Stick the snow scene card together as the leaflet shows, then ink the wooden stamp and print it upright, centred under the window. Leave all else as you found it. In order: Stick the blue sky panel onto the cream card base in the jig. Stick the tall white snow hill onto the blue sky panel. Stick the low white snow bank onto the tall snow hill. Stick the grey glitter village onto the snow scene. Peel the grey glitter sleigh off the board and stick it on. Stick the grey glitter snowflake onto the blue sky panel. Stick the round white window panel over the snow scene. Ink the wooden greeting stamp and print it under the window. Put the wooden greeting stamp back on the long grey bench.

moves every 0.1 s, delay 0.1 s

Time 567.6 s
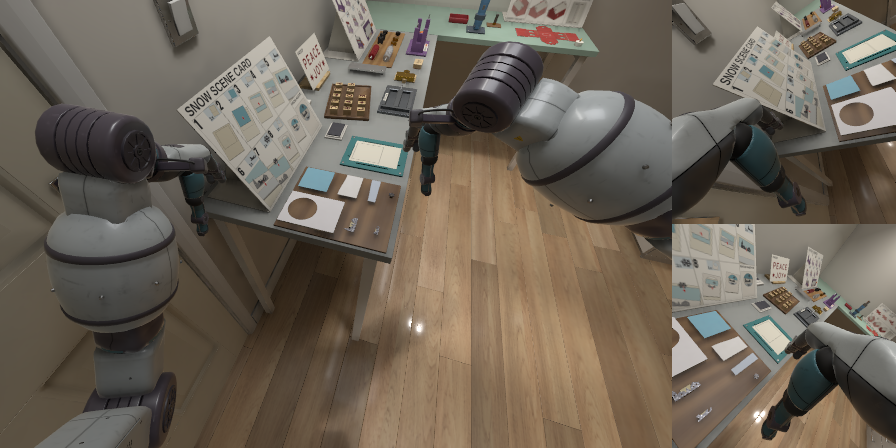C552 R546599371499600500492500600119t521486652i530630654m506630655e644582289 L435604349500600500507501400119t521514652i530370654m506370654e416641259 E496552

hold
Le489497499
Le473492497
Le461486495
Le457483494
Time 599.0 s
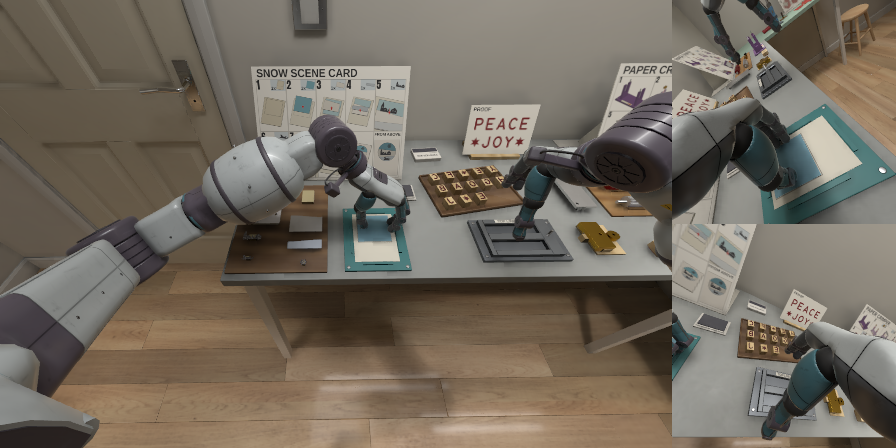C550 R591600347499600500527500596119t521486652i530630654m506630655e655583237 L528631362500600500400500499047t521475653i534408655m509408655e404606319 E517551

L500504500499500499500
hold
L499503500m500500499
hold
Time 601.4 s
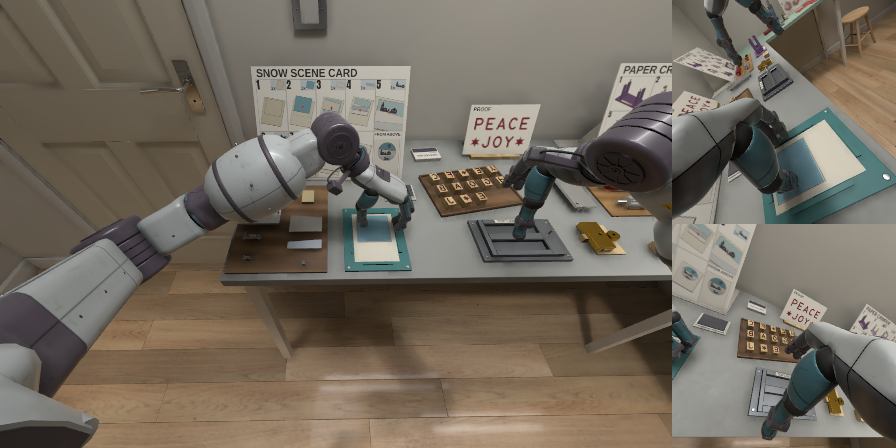C550 R591600347499600500527500596119t521486652i530630654m506630655e655583237 L529629362500600500400500499061t522482654i534399655m509403655e405606320 E517551

L500495500
hold
Li500501500
hold
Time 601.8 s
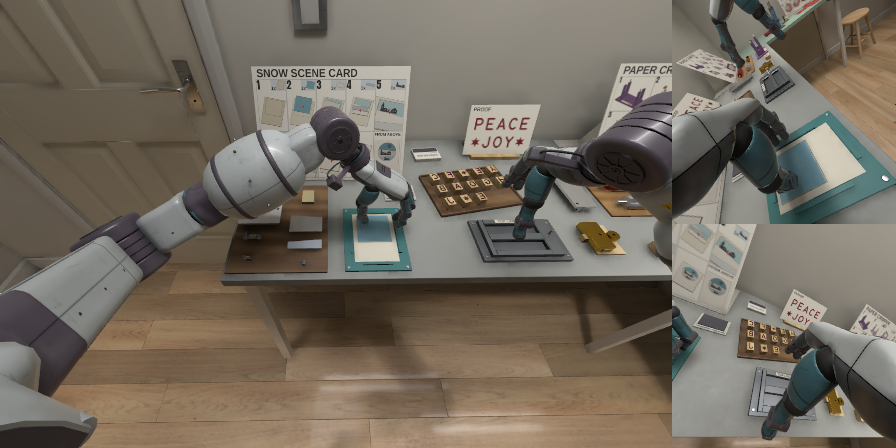C550 R591600347499600500527500596119t521486652i530630654m506630655e655583237 L529627362500600500400500499059t522482654i533402655m509403655e405605320 E517551

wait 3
Lm500500499
Lt500505500i499494501m499508497
Lt500515501i495482501m498527482
Lt500521501i494474500m498540458
Lt501522499i493477497m500531449
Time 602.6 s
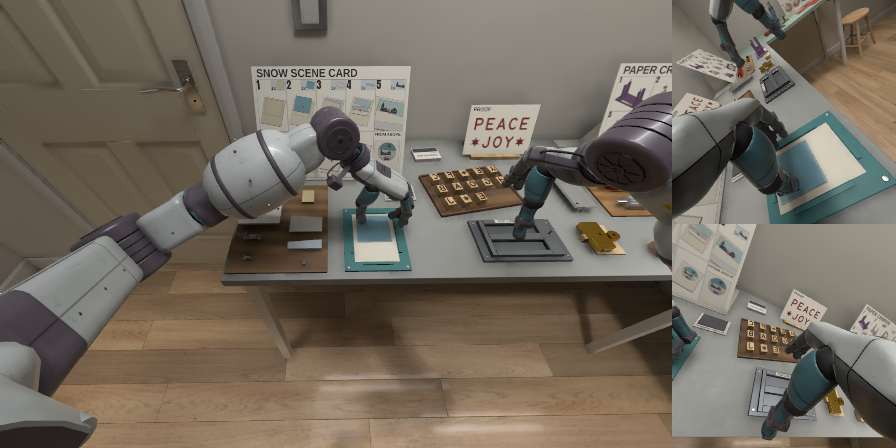C550 R591600347499600500527500596119t521486652i530630654m506630655e655583237 L529627362500600500400500499067t521496655i529384656m507431634e405605320 E517551

Lt500518497i492486496m501514460
Li494495498m501503485
Lm501501493
hold
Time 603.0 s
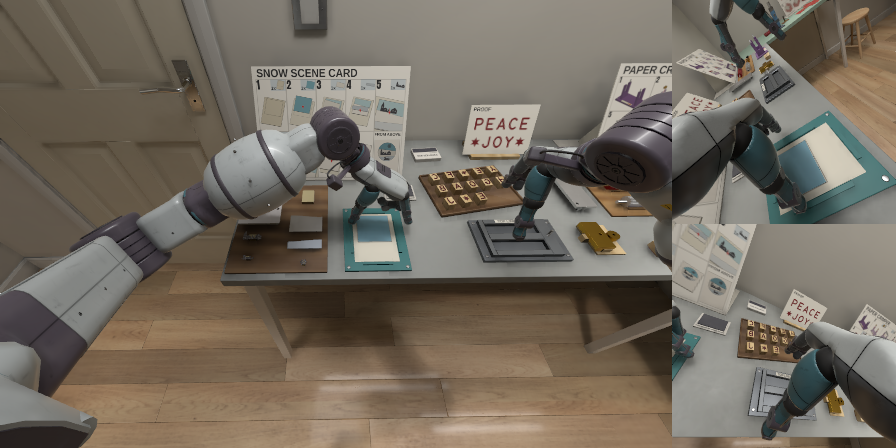C550 R591600347499600500527500596119t521486652i530630654m506630655e655583237 L529627362500600500400500499083t522512652i522373654m508446597e405605320 E517551

L499500500m500500496
L494497500
L487493500t500494502i500507502
L475492500t500491502i500511502
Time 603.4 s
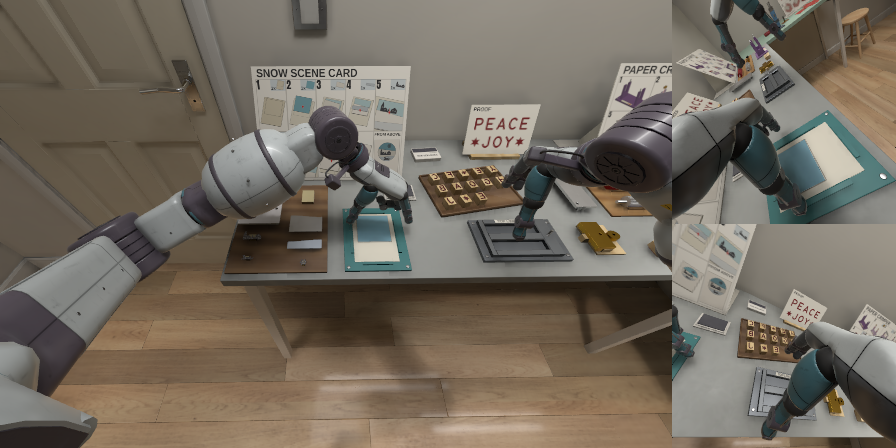C550 R591600347499600500527500596119t521486652i530630654m506630655e655583237 L527626362500600500400500499083t521513652i522372653m508446593e403604320 E517551

L463495500t500488501i500513501
L453498501t500489500i500511500
L447500500t500491499i500510500
L444500501t500491500i500510500
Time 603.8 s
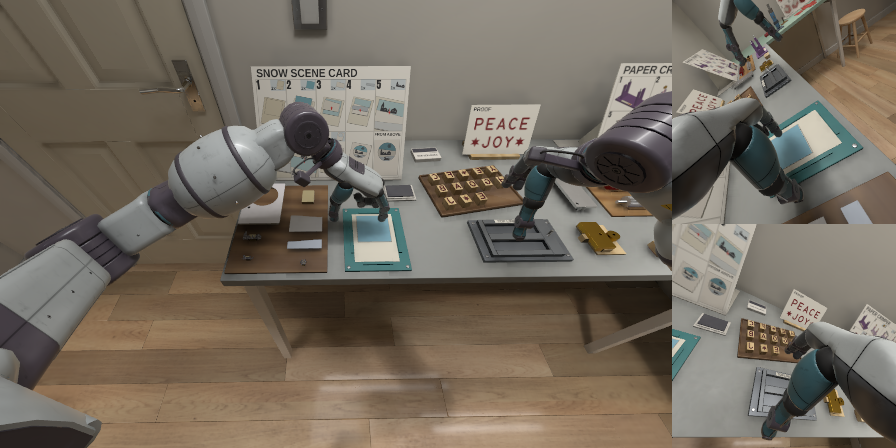C550 R591600347499600500527500596119t521486652i530630654m506630655e655583237 L510624362500600500400500499060t522498653i522388655m508446593e388601314 E517551

L444500500t500490500i500505500
L449500500500499501500t500495500i500505500
L455501500t500497500
L466503500t500501500i500501500
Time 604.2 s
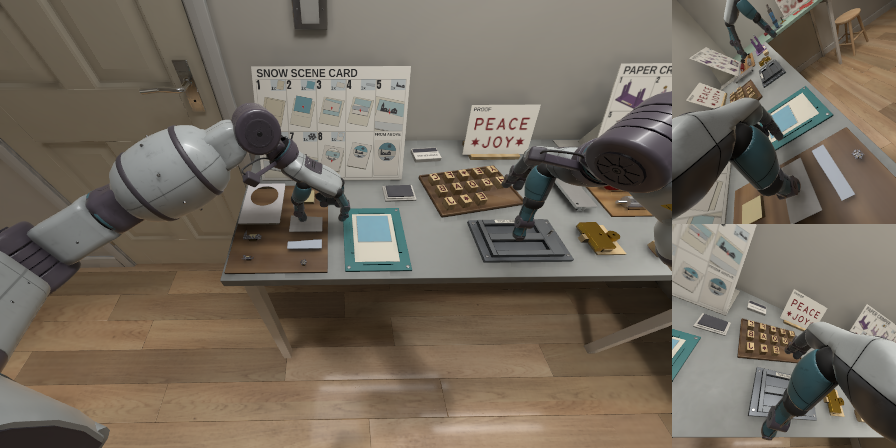C550 R592600347499600500527500596119t521486652i530630654m506630655e655583237 L489624361500600501400500498049t522490653i522396655m508446593e371594304 E517551

L476505501t500495500i500505500m500500499
L488504501t500501500i500501500m501500500
Lt500498500m500500501
L500501500m500500501
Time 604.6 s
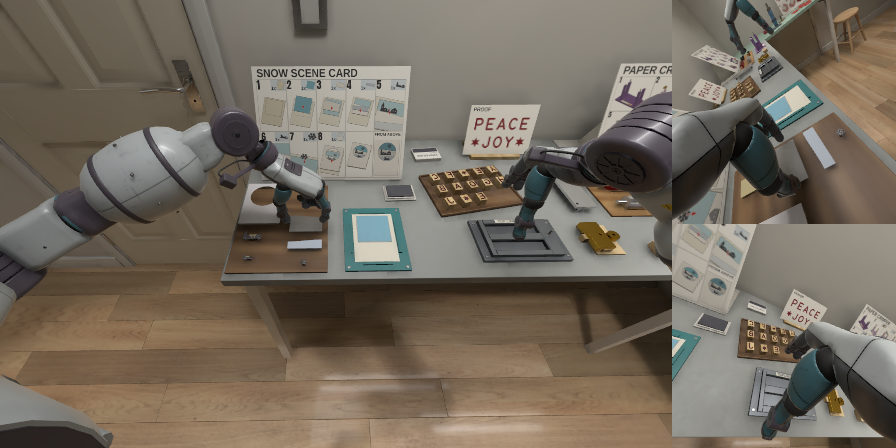C550 R592600347499600500527500596119t521486652i530630654m506630655e655583237 L482625361500600501400500498046t522489653i522398655m509446593e367592301 E517551

hold
hold
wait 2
L500503499499500500500
L500506498499499499500
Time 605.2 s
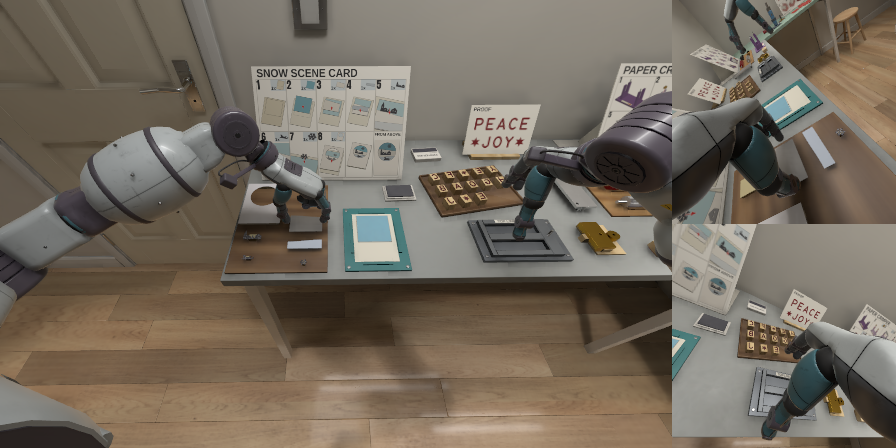C550 R591600347499600500527500596119t521486652i530630654m506630655e655583237 L482626361500600500400500498046t522488653i522397655m508446593e367592301 E517551

L500507498
L499506499
L500505500
L500504500
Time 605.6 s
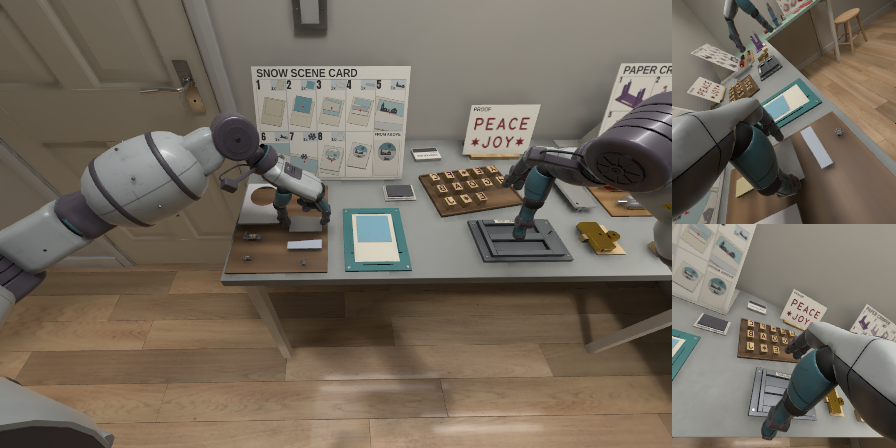C550 R591600347499600500527500596119t521486652i530630654m506630655e655583237 L482628361500600500400500497046t522488653i522397655m508446593e366593300 E517551

L500502500
L500501500
hold
hold
Lt500497500i500503500
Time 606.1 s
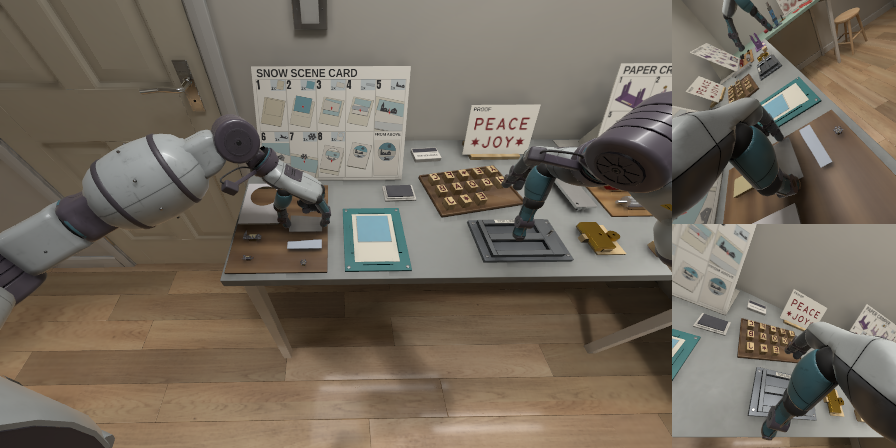C550 R591600347499600500527500596119t521486652i530630654m506630655e655583237 L482629361500600500400500497046t522488653i522397655m508446593e366593299 E517551

Lt500493500i500505500
Lt500490500
Lt500496500i500505500
Lt500497500i500505500
L500501500t500501500i500501500
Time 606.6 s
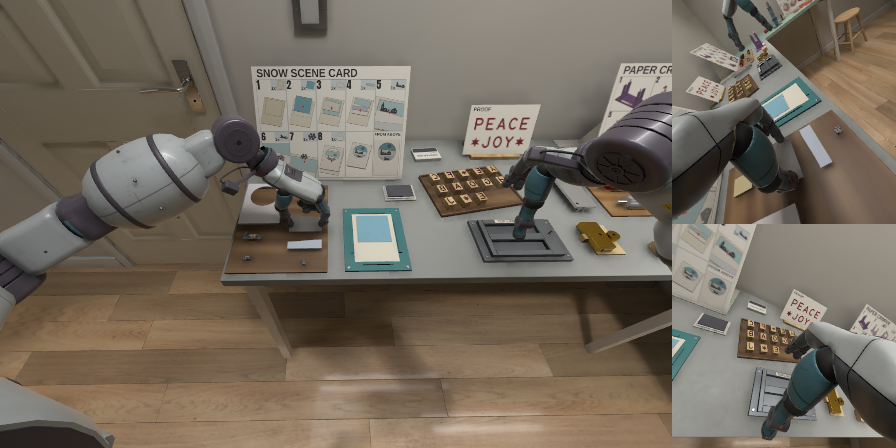C550 R591600347499600500527500596119t521486652i530630654m506630655e655583237 L482629361500600500400500497035t522480653i522403655m508446593e366593299 E517551

Lt500498500i500503500m500500497
Lm500501496
hold
Lm500500496
hold
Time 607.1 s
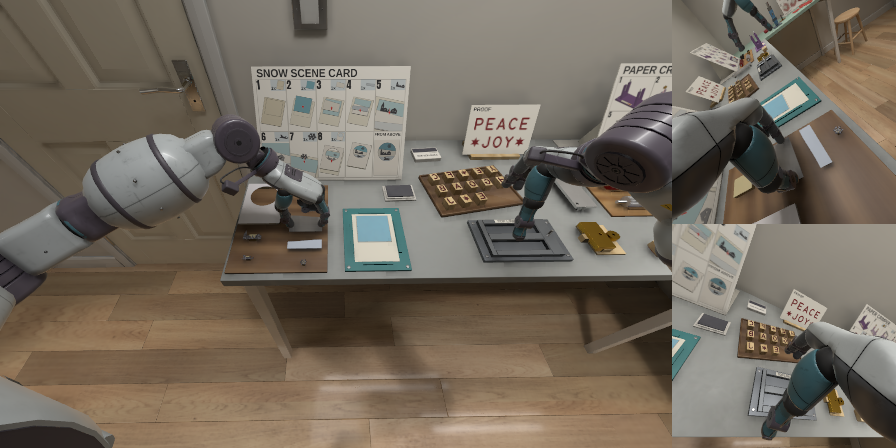C550 R591600347499600500527500596119t521486652i530630654m506630655e655583237 L483629361501600500400501497035t522480654i521403655m508446589e366593299 E517551

Lm500499497
hold
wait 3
L500499500
L500497500
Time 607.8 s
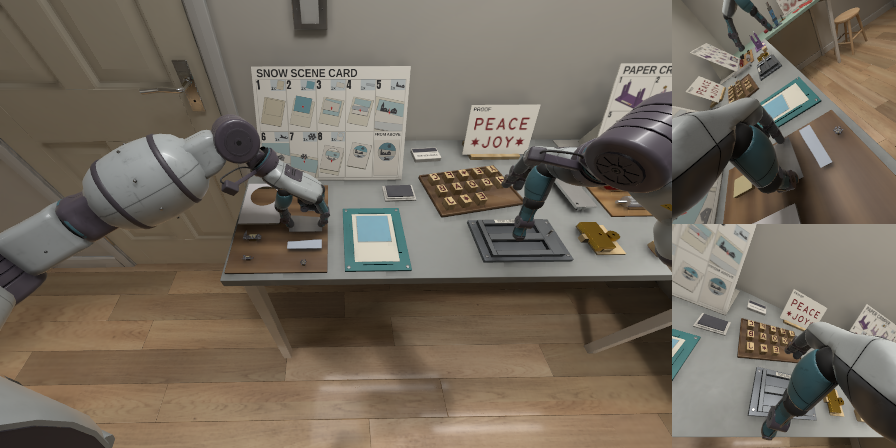C550 R591600347499600500527500596119t521486652i530630654m506630655e655583237 L482629361501600500400500497035t522480654i521403655m509445586e366593299 E517551

L504492500
L511487499i500502500m500500501
L524487497
L537491495
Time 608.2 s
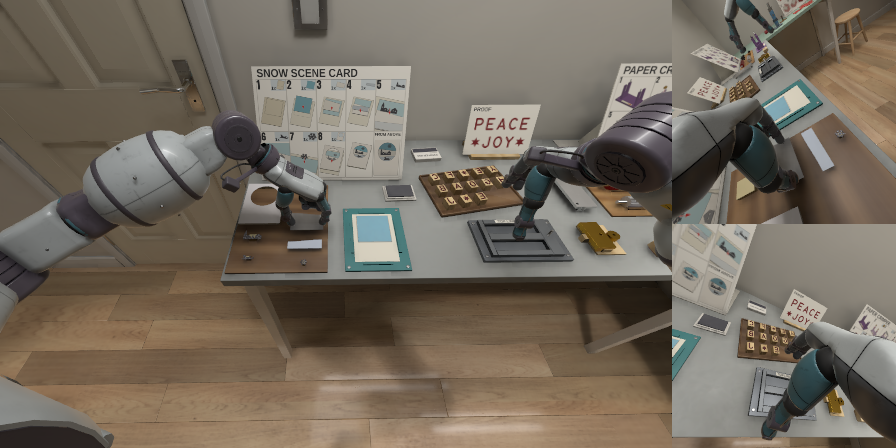C550 R592600347499600500527500596119t521486652i530630654m506630655e655583237 L485625361501600500400501497035t522480654i521403655m509445586e369594302 E517551

L548496493
L554498492t500499499
L556500491
L555501492m500500501
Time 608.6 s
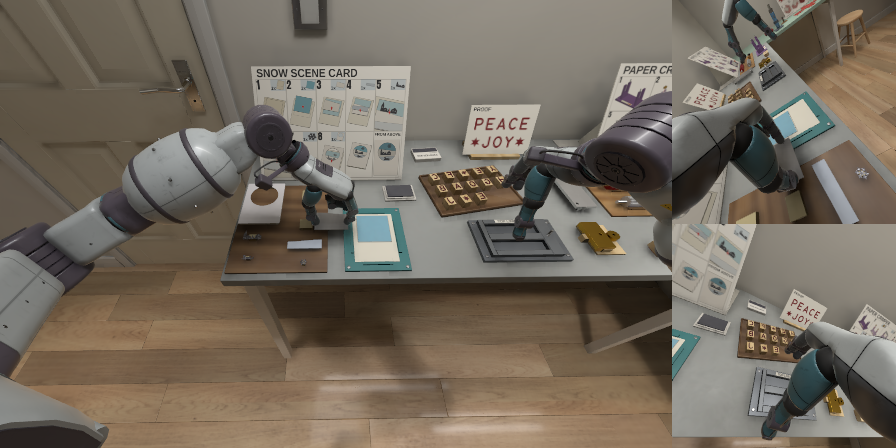C550 R591600347499600500527500596119t521486652i530630654m506630655e655583237 L504624358500600499400500497036t522481653i521403655m508445587e385601311 E517551

L549503493
L541506494
L528510496
L516512497
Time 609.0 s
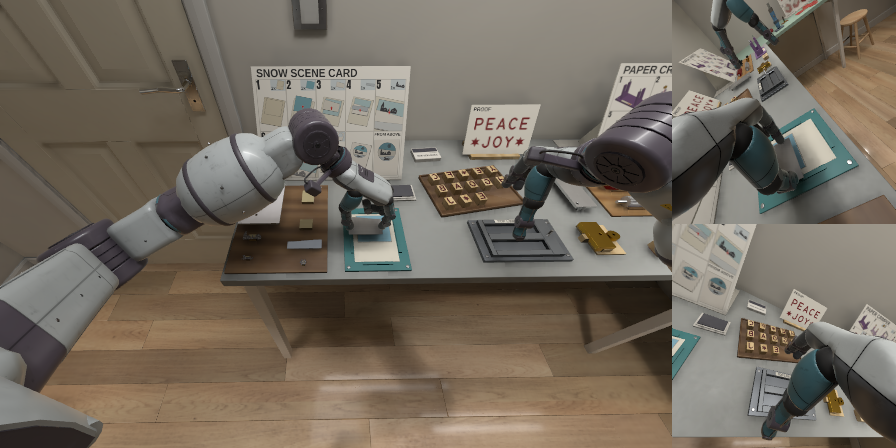C550 R591600347499600500527500596119t521486652i530630654m506630655e655583237 L523626356500600499400500497036t522481653i521404655m508445588e399606317 E517551

L505509499
L501504500
hold
hold
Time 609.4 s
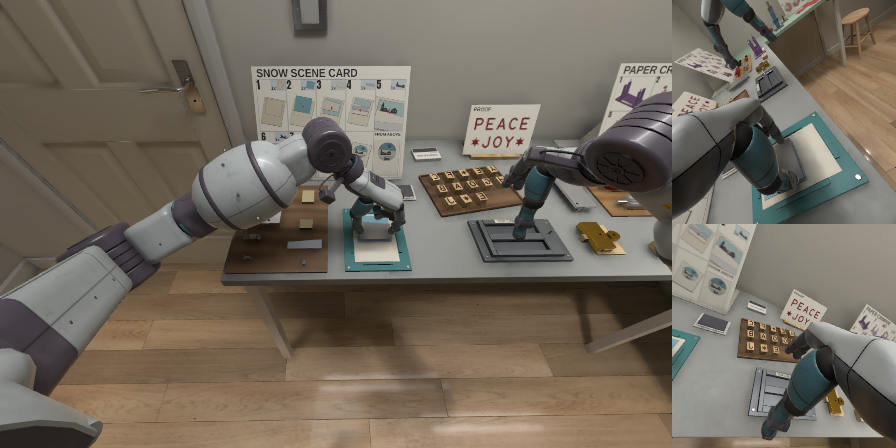C550 R591600347499600500527500596119t521486652i530630654m506630655e655583237 L526629355500600499400500497036t522481653i521404655m508445588e401607316 E517551

hold
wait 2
L500501500
L500502500
L500504500
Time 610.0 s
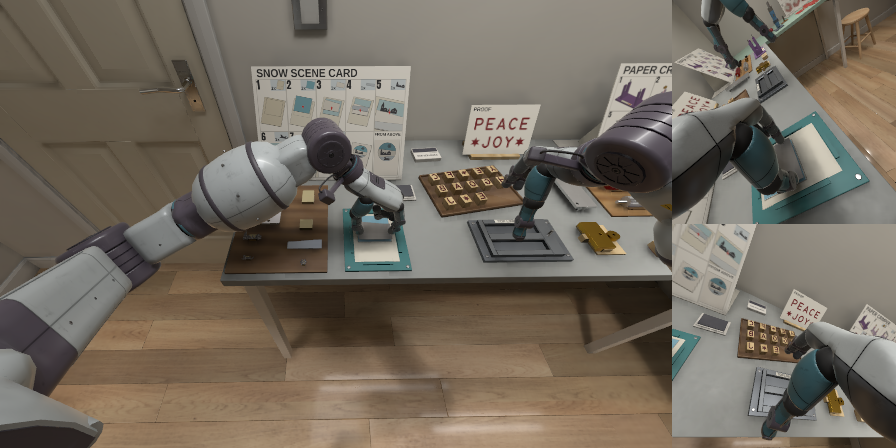C550 R591600347499600500527500596119t521486652i530630654m506630655e655583237 L526629355501600500400501497036t522481653i521404655m508445588e400607316 E517551

L500504500
L500503500
L500502500
hold
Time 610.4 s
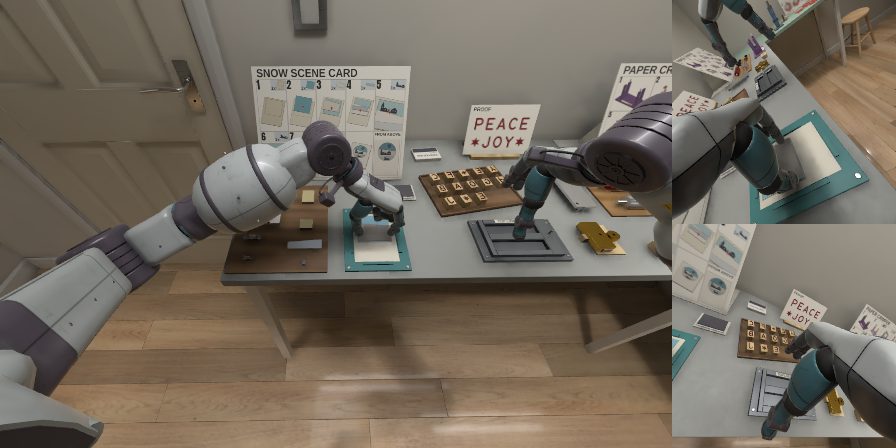C550 R591600347499600500527500596119t521486652i530630654m506630655e655583237 L526630355500600500400500497036t522481653i521404655m508445588e400608316 E517551

L500502500
hold
L500502500
hold
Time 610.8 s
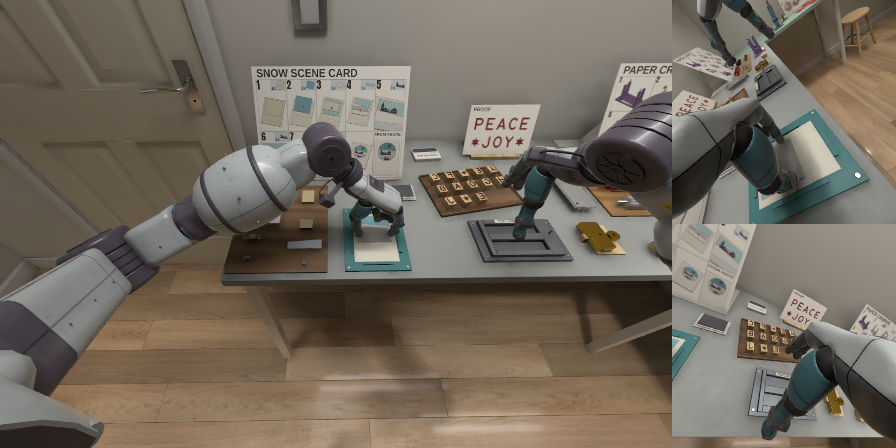C550 R591600347499600500527500596119t521486652i530630654m506630655e655583237 L526631355501600500400500497036t522481653i521404655m508445588e400608315 E517551

L500502500
L500500500
hold
hold
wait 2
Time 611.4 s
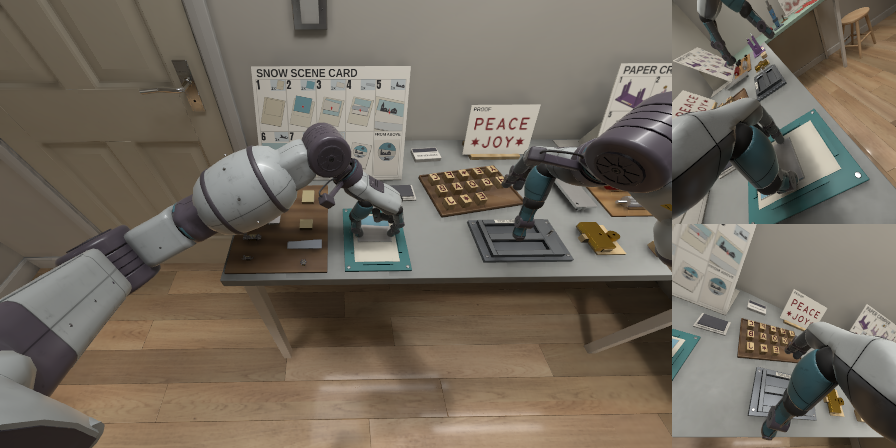C550 R591600347499600500527500596119t521486652i530630654m506630655e655583237 L526631355501600500400501497036t522481653i521404655m508445588e400608315 E517551

hold
Lt500498500
Lt500500501i500500499m500500502
Lt500503501i500497500m500500504
Lt500504500i500495500m500500505
Lt500504500
Lt500504500
Lt500502500
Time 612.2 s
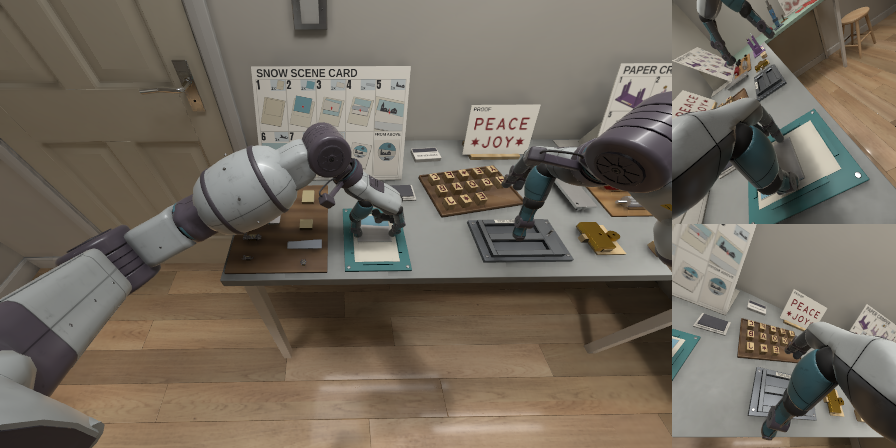C550 R591600347499600500527500596119t521486652i530630654m506630655e655583237 L526631355500600500400500497042t521485653i521399655m508445593e400608315 E517551

L500499500
L500498500t500499500
L500497500
L500497500t500498500i500502500
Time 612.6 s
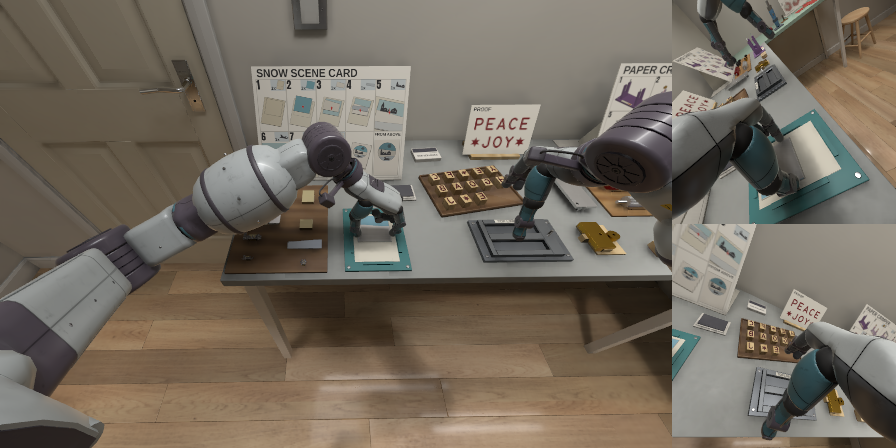C550 R591600347499600500527500596119t521486652i530630654m506630655e655583237 L526630355501600500400501497043t521485653i521399655m508445593e400608316 E517551

L500498502t500495500i500505500
L500499504t500492500i500509500
L500500506t500496500i500505500
L500500505t500496500i501505500
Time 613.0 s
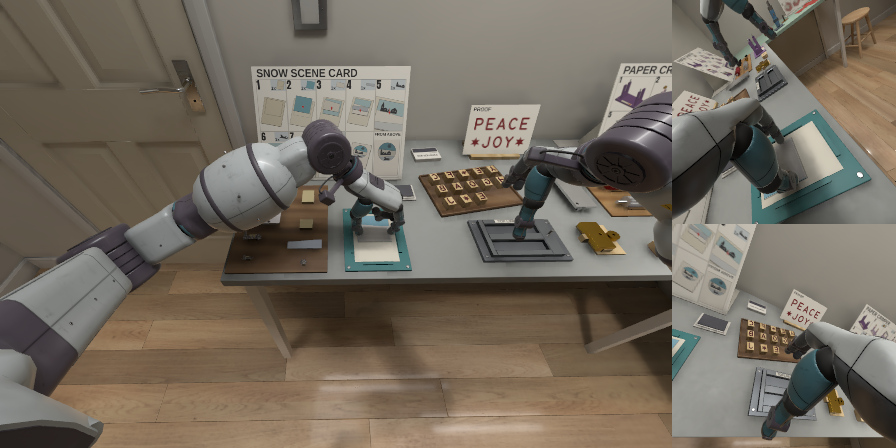C550 R591600347499600500527500596119t521486652i530630654m506630655e655583237 L526630357501600500400501497033t522479653i521406655m508445593e401608316 E517551

L500501503t500497500
Lt500496500i500503500
Lt500497499i500504499m500500499
L500500500t501492499i501509499m500500496
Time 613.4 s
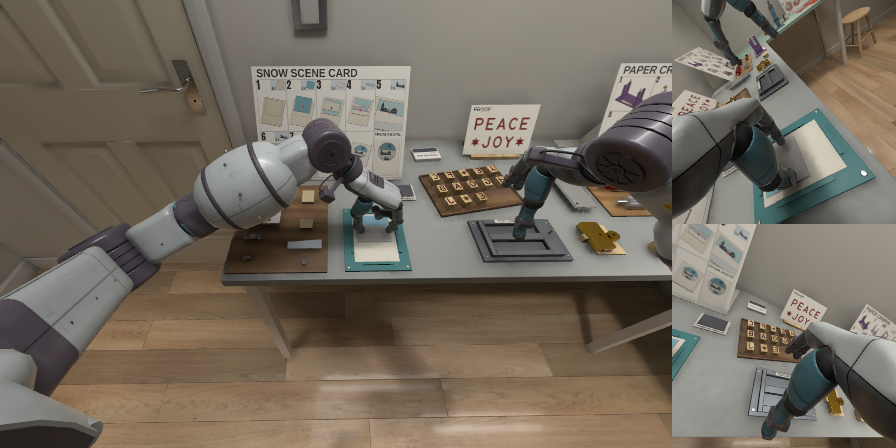C550 R591600347499600500527500596119t521486652i530630654m506630655e655583237 L526630357501600500400501497028t521475653i522409655m509445593e401608316 E517551

Lt500499500i499500500m500501500
Lt500501500i500497500m500500501
hold
Li500498500
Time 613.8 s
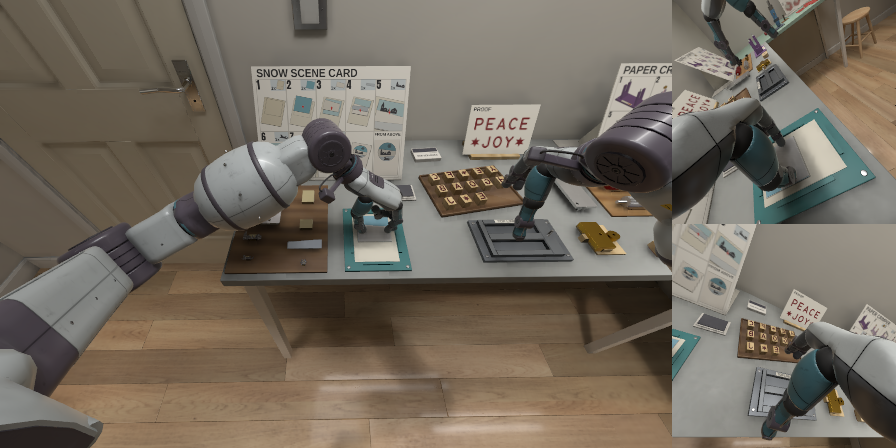C550 R591600347499600500527500596119t521486652i530630654m506630655e655583237 L526630357501600500400501497026t522474653i522409654m509446592e401608316 E517551

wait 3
L500502500
L500504500
L500505500
L500504500
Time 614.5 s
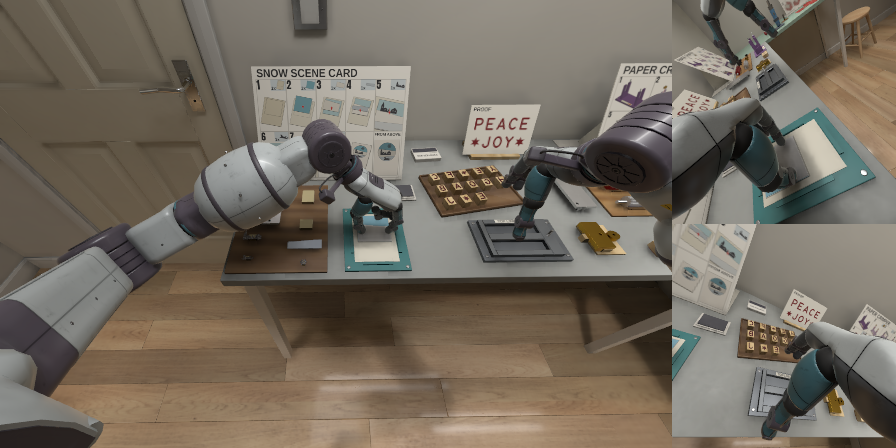C550 R591600347499600500527500596119t521486652i530630654m506630655e655583237 L526631357501600500400501497027t522475653i522409654m509446592e401608316 E517551

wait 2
Lt500501501
L500503500
hold
Li499500501
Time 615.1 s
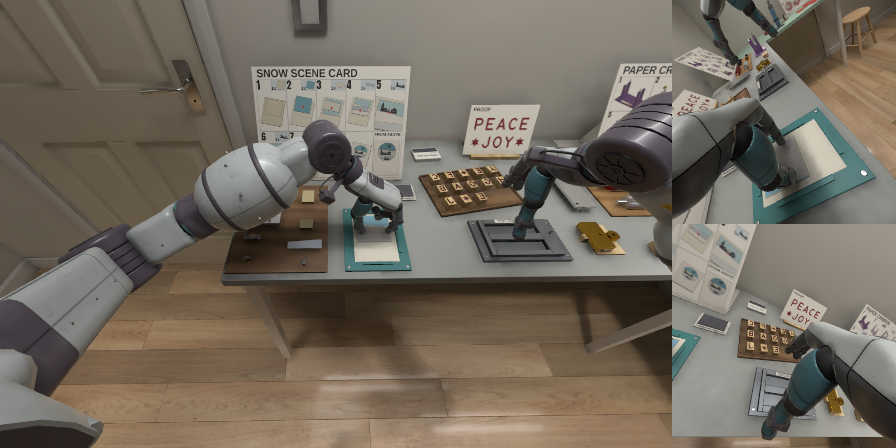C550 R591600347499600500527500596119t521486652i530630654m506630655e655583237 L526631358500600500400500497027t521475653i522409654m509446592e401608316 E517551

hold
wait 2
L500499500t500501500
L497493500
L493487499t500500499
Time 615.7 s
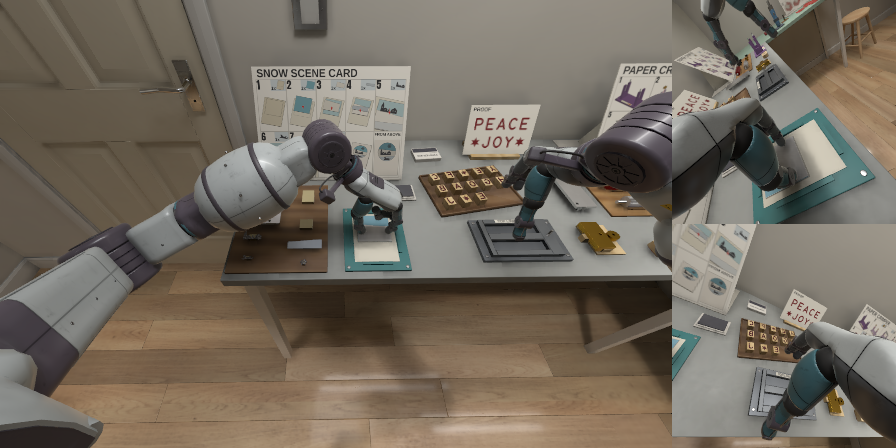C550 R591600347499600500527500596119t521486652i530630654m506630655e655583237 L526630357501600499400501497028t521476654i522409655m509446592e401607316 E517551

L480485495t500503500i500497499
L467487490t500506500i500494499
L453493488500500501500t500509500i500491499
L447497487t500509500i499491500
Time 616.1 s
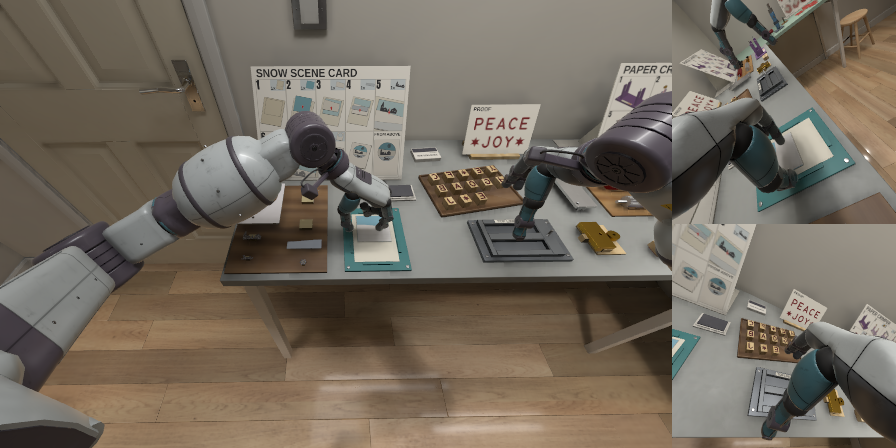C550 R591600347499600500527500596119t521486652i530630654m506630655e655583237 L514625354500600500400500497036t521481653i522403654m509446592e389603312 E517551

L444500485i500494500
L446500485
L451500487
L459501489
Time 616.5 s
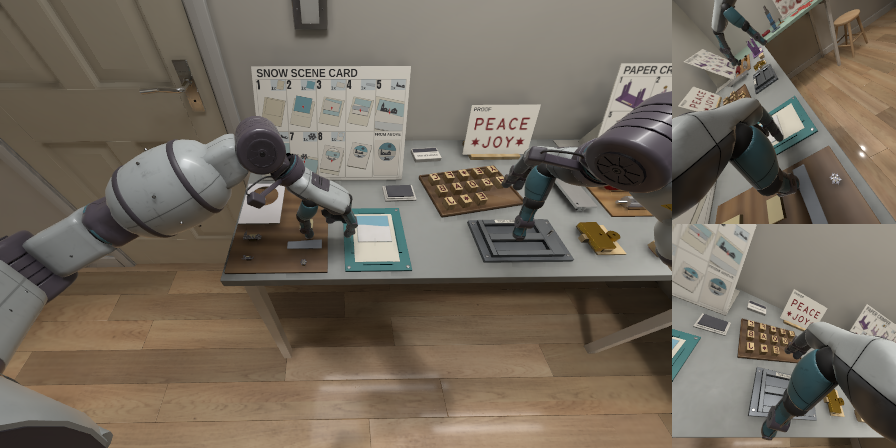C550 R592600347499600500527500596119t521486652i530630654m506630655e655583237 L495625349500600501400500497045t521486653i522397655m509446592e374598303 E517551

L469503492
L479505495
L489504498
hold
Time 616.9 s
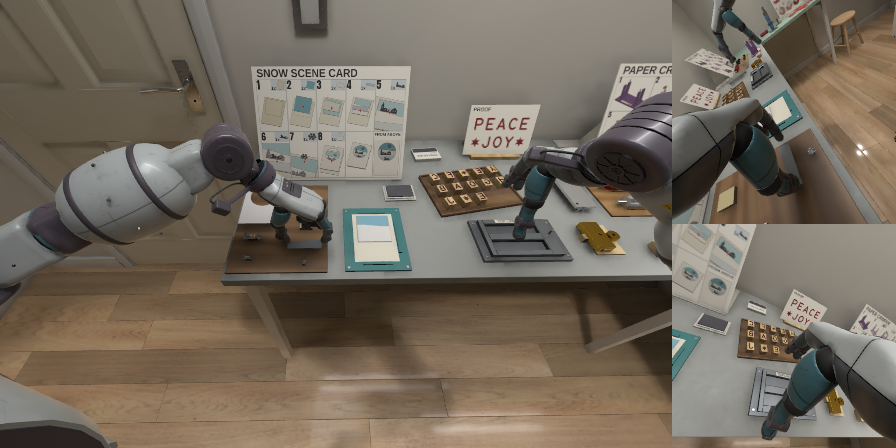C550 R591600347499600500527500596119t521486652i530630654m506630655e655583237 L483626345500600500400500497045t521487653i522397654m509446592e361590295 E517551

hold
hold
hold
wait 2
L500503500
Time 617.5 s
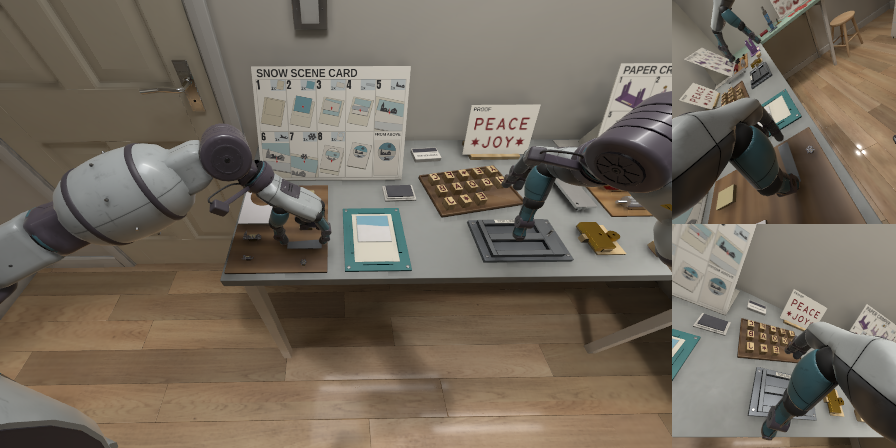C550 R591600347499600500527500596119t521486652i530630654m506630655e655583237 L483626345500600500400500497045t521487653i522397654m509446592e360590294 E517551

L500506500
L500507500
L500506501
L500505500
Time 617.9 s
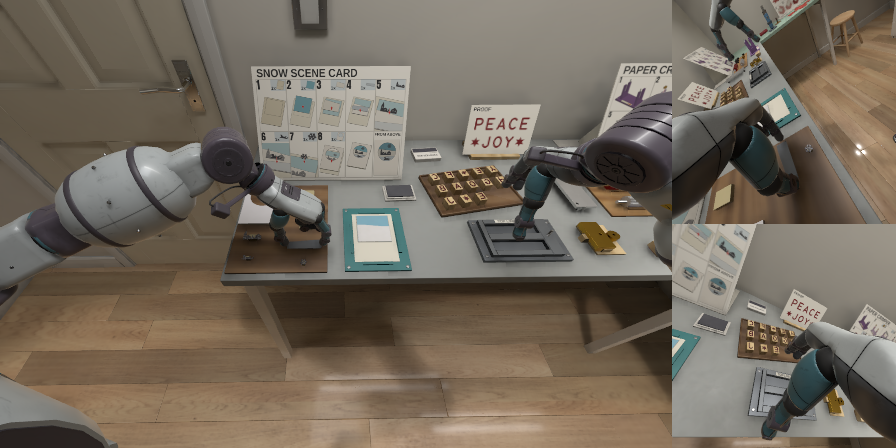C550 R591600347499600500527500596119t521486652i530630654m506630655e655583237 L483628345500600500400500497045t521487653i522397654m509446592e360591294 E517551

L500504500
hold
L500501500
hold
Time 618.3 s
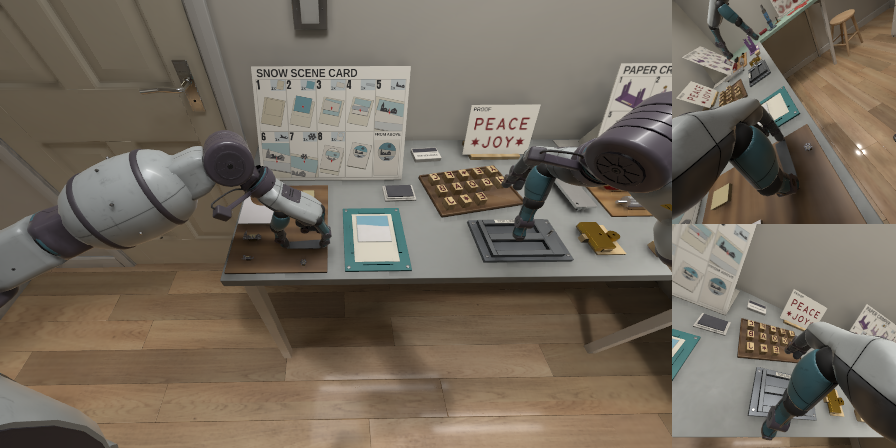C550 R591600347499600500527500596119t521486652i530630654m506630655e655583237 L483629346500600500400500497045t521487653i522397654m509446592e360591293 E517551

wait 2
Lt500495500i500504500
Lt500493500i500505500
L500501500i500505500
Lt500496500i500505500
Lt500496500i500505500
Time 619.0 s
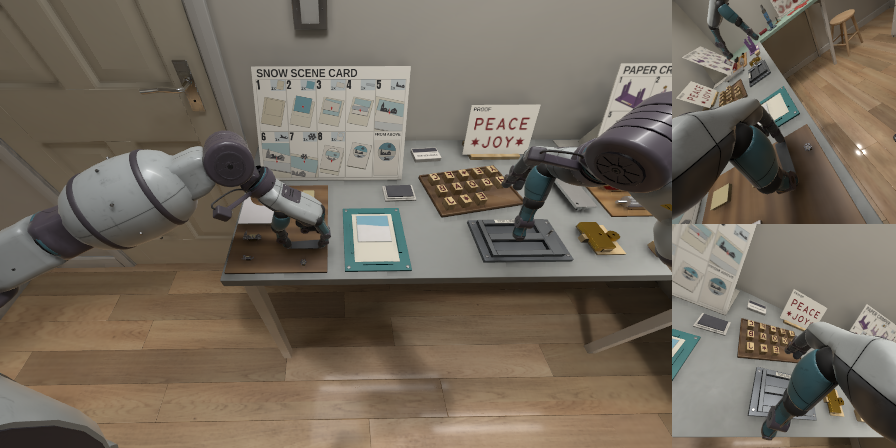C550 R591600347499600500527500596119t521486652i530630654m506630655e655583237 L483629346500600500400500497036t521480654i521403655m509446592e360591293 E517551

Li500505500
L500501500t500499500i500502500
Lt500498500i500503500m500500497
Lm500501496
Lm500500496
Lm500500496
L500500500
